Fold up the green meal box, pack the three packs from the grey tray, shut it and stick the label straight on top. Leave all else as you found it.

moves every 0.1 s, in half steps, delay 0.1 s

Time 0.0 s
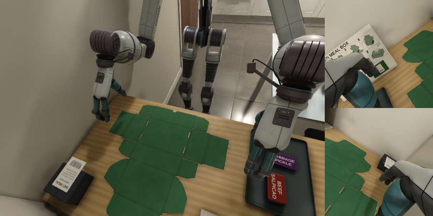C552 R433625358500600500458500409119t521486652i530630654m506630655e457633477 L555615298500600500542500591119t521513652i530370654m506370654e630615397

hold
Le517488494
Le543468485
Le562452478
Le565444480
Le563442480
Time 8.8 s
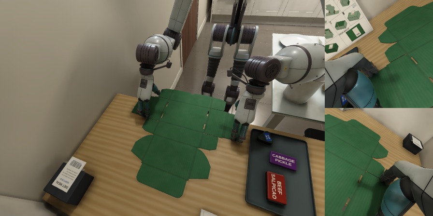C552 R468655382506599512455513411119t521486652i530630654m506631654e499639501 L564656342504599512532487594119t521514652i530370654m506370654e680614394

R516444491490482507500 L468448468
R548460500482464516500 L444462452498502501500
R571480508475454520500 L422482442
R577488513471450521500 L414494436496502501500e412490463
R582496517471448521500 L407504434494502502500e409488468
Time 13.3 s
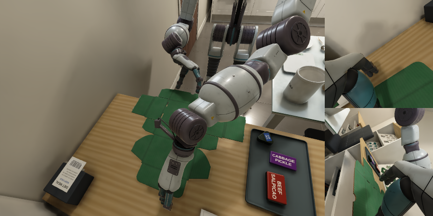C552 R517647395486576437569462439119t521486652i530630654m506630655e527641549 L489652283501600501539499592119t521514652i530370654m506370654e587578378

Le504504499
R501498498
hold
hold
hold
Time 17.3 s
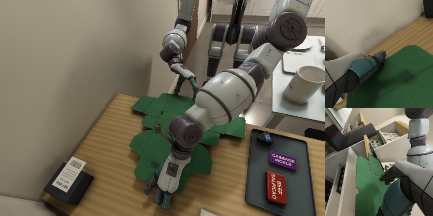C552 R513659393487576437570462439119t521486652i530630654m506630655e524640549 L489663286498600494538506592000t583382599i533400630m507395637e592581377

L512502528
hold
Rt502501501 L499500502
hold
hold
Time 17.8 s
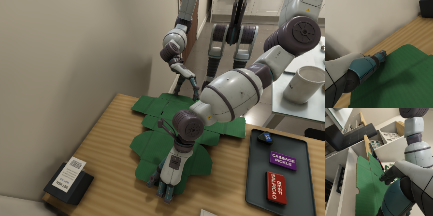C552 R513659393487576437570462439119t521486652i530630654m506630655e524640549 L491663289498600495538506592000t584382598i533400630m507395637e598584375

Rt502500500
hold
L499496498
L501496498
hold
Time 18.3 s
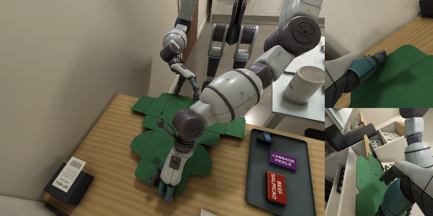C552 R513659393487576437570462440119t521486652i530630654m506630655e524640549 L491662289498600495538506592000t584382598i533400630m507395637e598583375

hold
Rt502500500
hold
R500494500
R501474504t503500500
R501452504e495500497
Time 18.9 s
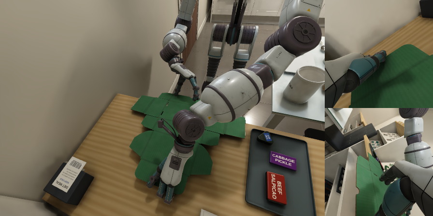C552 R513657393487576437570462440119t523486651i530630654m506630655e523640549 L491663289498600495538506592000t584382598i533400630m507395637e598583375

R496440499497498503500t503501500e488500493
R482446489493494512500t499500500e470498484
R457474467486486529500t497500500e441492476
R435504444481480543500e419488466
R421520432477478550500e409482460
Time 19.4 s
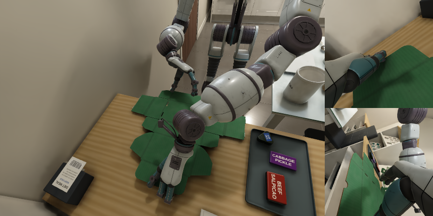C552 R506648387480568429581471449119t522486652i530630654m506630655e513639545 L491662289498600495538506592000t584382598i533400630m507395637e598583375

R422522433477480550500e413480461
R431526443480482544500e429482465
R447532455485486536500
R467536472490490522500
R486542487495496510500
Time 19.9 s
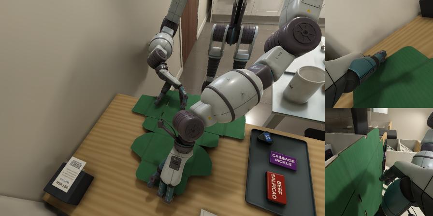C552 R490654373471547417593494464119t522486652i530630654m506630655e497635537 L491662289498600495538506592000t584382598i533400630m507395637e599583375

R496548499
R501542502
R501526502
hold
Rt507500501
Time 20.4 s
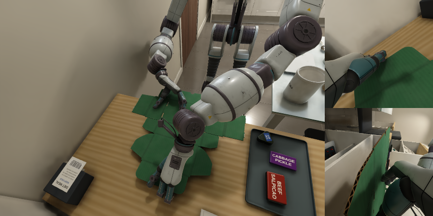C552 R489660374470546416593495464119t515486651i525630653m506630655e498636537 L491662289498600495538506592000t584382598i533399630m507395637e598583375

Rt509500501
Rt510500501 L497498497
R499518498t512500501i506499501 L488484501504500499500i499500500
R499524498t513500501 L474466510507500496500
R499524498t514500501i507499501e507504496 L461444518509500495500
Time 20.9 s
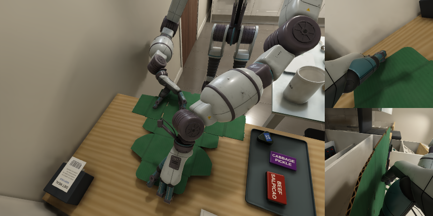C552 R489661374470545416593494464119t515486651i525630653m506630655e498636537 L489660290499600497538503593000t584382598i533399630m507395637e596582375

R499524498t516501501e507504496 L459434529509500495500
Rt517501501i508498501e505504494 L463416536507500496500
Rt519501501i509498501 L466400548507500496500i501501500
Rt519501501 L473394558508500498500
Rt520501502i510497502 L479392564508502498500e520470477
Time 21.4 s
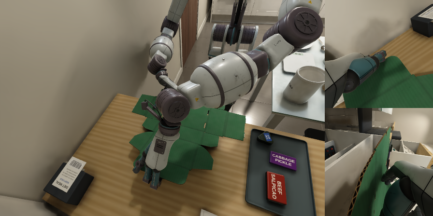C552 R489661374470545416593495464119t515486651i525631653m506630655e499636537 L481639301501600504537496593000t584382598i533399630m507395637e595575372

Rt521502502i510497502 L491406561507502496500e523472479
Rt523502502i511497502 L498422551e520476482
Ri511497502 L505456530
Ri512497502 L501480512504500499500
Ri512496501 L498496499
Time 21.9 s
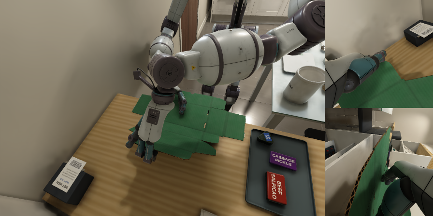C552 R489660373470545416593495464119t518486651i527630653m506630655e499636537 L481623313503600507538493592000t584382598i533399630m507395637e599571369

Rt522502501i513496502
Rt523502501i513497501
Rt523503501i513497501 L501494502
Rt524503501i513497501 L510480518
Rt524504501 L520462538502498499500i500501499
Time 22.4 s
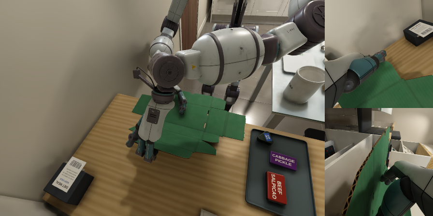C552 R489660373470545416593494464119t519485651i529629654m506630655e499636537 L482622314503600508538492592000t584382598i533399630m507395637e601571368

Rt524504501i513498501 L533442563503498497500
L540430584505498496500e550494477
Rt524505501 L546430599507500496500e550494479
L548438607509500495500e544498485
Rt525504501 L549450611509502495500e537504491
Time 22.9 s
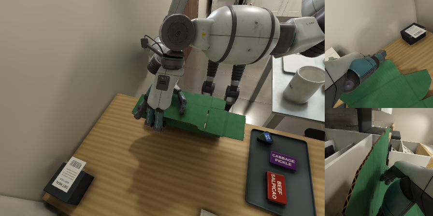C552 R489659373470544416593494464119t520486652i530630653m506630655e499636537 L492606336503599511536489593000t584382598i533400629m507395637e613572364

Rt524504501 L551462614508502493500i499500500e535496490
L557478615508500491500e535480483
L561486615505500488500e529482485
Rt523504501 L568502611502500485500e526478484
Ri512496502 L572516610499500482500i500501501e524446476
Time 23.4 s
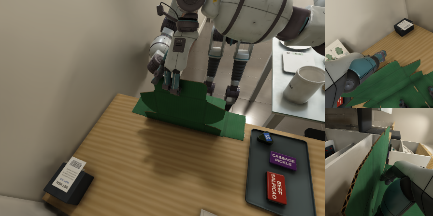C552 R489659373470544416593494464119t520486652i530631653m506630655e499636537 L508600366509599513536485592000t584382598i533399629m507395637e622570361

L576528603496500480500e521404467
Rt524504501i512495502 L575538599496500480500e509384468
L574556595498500480500e495386475
Ri511494502 L562568576499500482500e479392485
Rt523504501 L533582526500500487500i501501500e479434494
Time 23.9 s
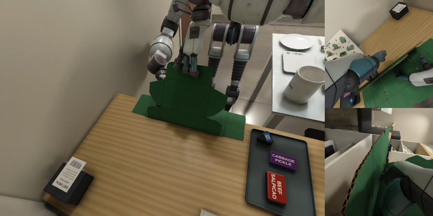C552 R489659373470544416593494464119t521486652i531631653m506630655e499636537 L527611390522597508534485593000t584382598i533400630m507395637e624545354

Rt522504501i510494502 L501588477500500492500e490488501
L482592445e499528502
L474586433e501536504
Rt523504500i510493502 L471584429i500499499e501536504
Rt524504500 L469584430e502548508
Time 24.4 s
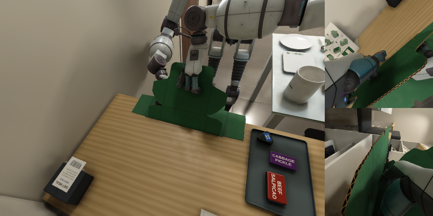C552 R489659373470545416593494464119t521486652i530630653m506630655e498636537 L525632380526596508533483593000t584382598i534400630m507395637e622548355

L469584430501500502500e501556512
Rt525505500 L472582435e499550511
Rt524505501 L478568448
Ri509493502 L484554467i499500501
Rt523506501 L492540486m500500501
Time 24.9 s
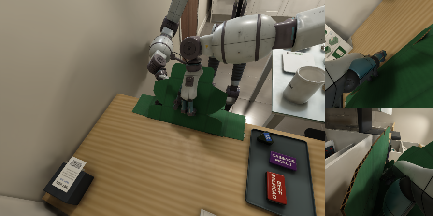C552 R489659373471544415593495465119t521485651i531630653m506630655e498636537 L520648367526596509533483593000t584382598i533400629m507395637e621558357

Rt526506501 L498538501
Ri509492502 L502538508
L502540508502500499500i501498502m500499502
Rt525506501i508490503 L502536506i501497503
Rt525507501i509489503 Li501496504
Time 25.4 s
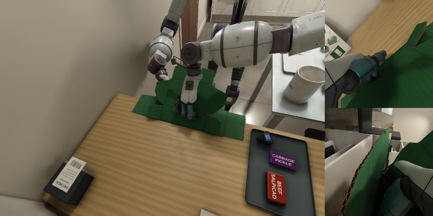C552 R489659373471544415593495465119t521485651i530630653m507630655e498636536 L520652367524597506533486593000t584382598i532403627m506396635e621561358

Ri509487504 Li501495504m501498504
Ri509485504m498501499 Li501494505m501497505
Ri509484504 Li502493505
Rt524508502i509482504
Rt524509502 Li502492505m501496505
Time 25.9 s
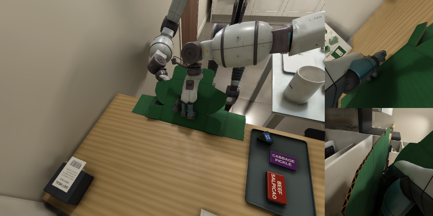C552 R490659373471544415594495465119t521484651i529629653m506629654e498636536 L520652368523597505533488594000t584382598i533402628m507396636e621561358

R498534501506502498500i509482505 Lm500496505
Ri509482505m498502500 Li502491505
Rt524510502i509483504 Li502491505m500496505
Rm498502500
Rt524511503 Li502490505m500497505
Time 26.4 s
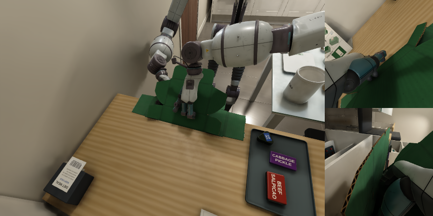C552 R490659373471544415594495465119t521484651i529628654m506630655e498636536 L520652368523597504533488594000t584382598i533401629m507394637e621561358

Rt523511503i510483504
Rt523512503 Li502490505
Rm498502500 Li502489505
Ri510483504
hold
Rt523512503 Lm500499503
Rm498502499 Li502489504
Li502488504
Ri511483504
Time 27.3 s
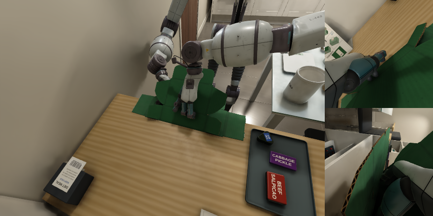C552 R489659373471544415594495465119t521485652i529629654m506630654e498636536 L520652368522597504533488594000t584382598i533400630m507394638e621561358

Lm501500503
Rt524512503 Li500500501
Rt524513503m498502500 Li499507498
Li498507499
Li498509498m501498506
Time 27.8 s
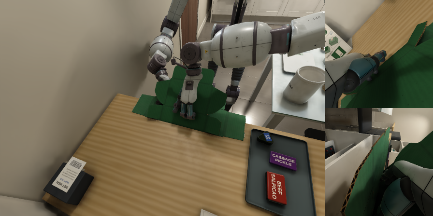C552 R489659373471544415594495465119t521486652i530629654m506631654e498636537 L519652367524597505533487594000t584382598i534391633m506395636e621561358

Li499509497m501497506
Li499509497
Li500508497m502496506
Li500506498
Rm497501500
